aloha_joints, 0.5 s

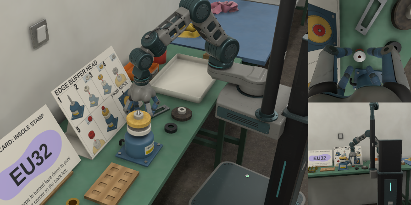R joints -8 -60 30 98 0 52 -84, 376 405 62, 0 0 -100, -88 47 0, 64, tips 0 -41 157, 41 0 157, 0 41 157, -41 0 157. Torso joints 573. Base. Camera -439 1491 1030, 47 -68 -55, -82 -57 0
[-0.144, -1.048, 0.529, 1.708, 0.000, 0.906, -1.458, 0.40, 0.000, -0.041, 0.157, 0.041, 0.000, 0.157, 0.000, 0.041, 0.157, -0.041, 0.000, 0.157, 0.573, 0.000, 0.000, 0.000]

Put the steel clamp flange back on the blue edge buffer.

[-0.142, -1.050, 0.578, 1.723, 0.000, 0.841, -1.459, 0.32, 0.000, -0.035, 0.158, 0.034, 0.000, 0.158, 0.000, 0.034, 0.158, -0.034, 0.000, 0.158, 0.573, 0.000, 0.000, 0.000]
